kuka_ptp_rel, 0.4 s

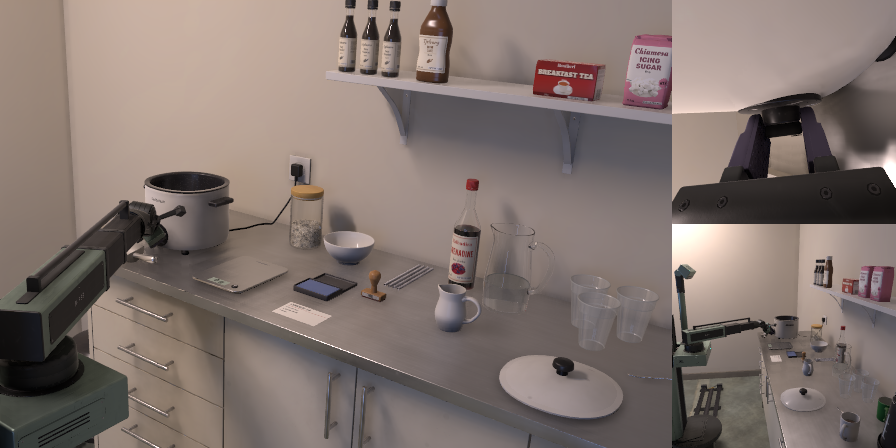R joints -32 122 122 7 -37 -138, 711 435 54, 64 49 -59, 2 -78 -63, 32. Torso joints 602. Base. Camera -627 -1085 737, 79 53 -30, 57 -82 5

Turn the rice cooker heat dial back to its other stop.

PTP_REL {A1 -4.52, A2 4.6, A3 4.6, A4 -30.27, A5 -4.88, A6 12.61}
GRIP(27.1)
